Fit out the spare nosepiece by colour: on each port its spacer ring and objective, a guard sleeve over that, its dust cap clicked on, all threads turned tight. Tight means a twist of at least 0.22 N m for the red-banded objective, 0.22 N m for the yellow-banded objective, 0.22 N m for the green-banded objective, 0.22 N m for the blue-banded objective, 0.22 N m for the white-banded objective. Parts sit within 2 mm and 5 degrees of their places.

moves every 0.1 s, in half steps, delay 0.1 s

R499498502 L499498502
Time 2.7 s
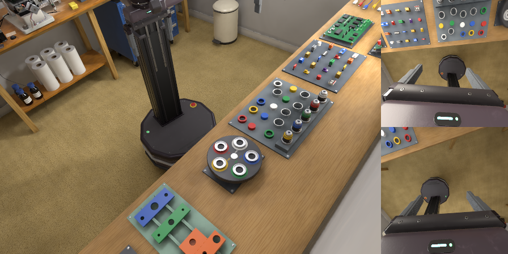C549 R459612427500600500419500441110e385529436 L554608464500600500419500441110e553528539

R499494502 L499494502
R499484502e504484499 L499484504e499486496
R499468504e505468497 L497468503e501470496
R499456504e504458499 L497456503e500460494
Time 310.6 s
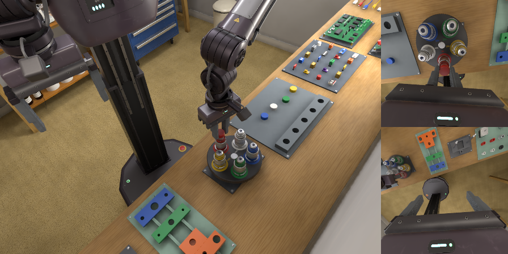C549 R436585334500600500417500444110e363503346 L505656372500600500416500445024e547559426

L499514502
L499512502
L499508502
L499510504
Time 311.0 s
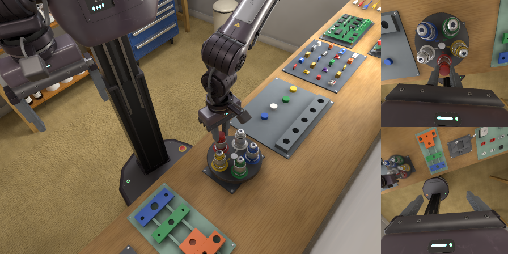C549 R436585335500600500417500444110e363503346 L506658372500600500416500445024e547561426

L499514504
L499516504
L499520504
L499522504
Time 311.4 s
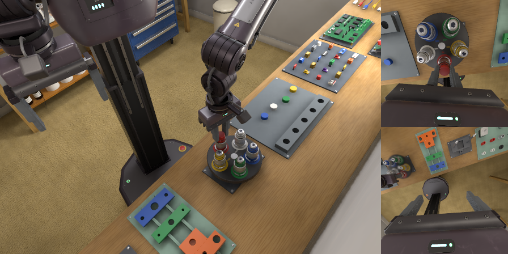C549 R436585335500600500417500444110e363503346 L506658372500600500417500445024e546561426

hold
hold
L499520504
L499524504
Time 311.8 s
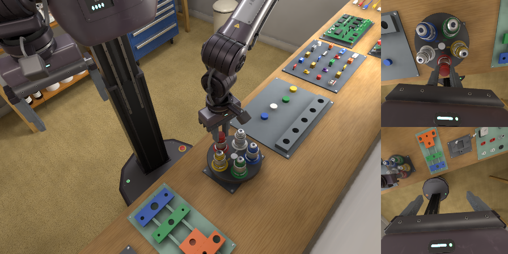C549 R436585335500600500417500444110e363503346 L506659372500600500416500445025e546561426

hold
hold
hold
L499512504
L499502504500500500511
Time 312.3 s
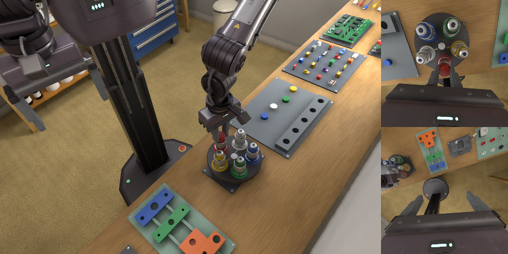C549 R436585335500600500417500444110e363503346 L506659372500600500416500445024e546561426

L499500504
hold
hold
hold
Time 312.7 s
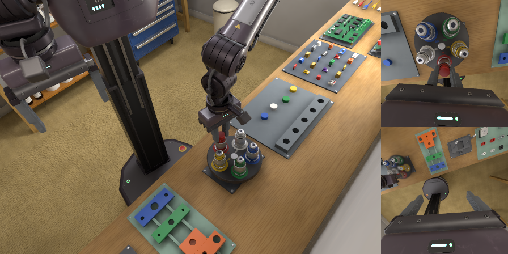C549 R437585334500600500417500444110e363503346 L506659372500600500416500445033e547561426

hold
hold
L499492502
L499484502e501490498
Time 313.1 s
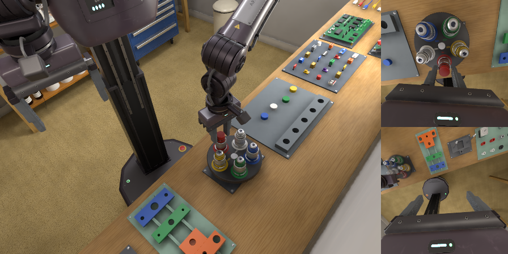C549 R436585334500600500417500444110e363503347 L505659372500600500416500445035e547561426

L499480502e502482499
L499478502e501488498
L499482504e500496500
L499490502e499498498
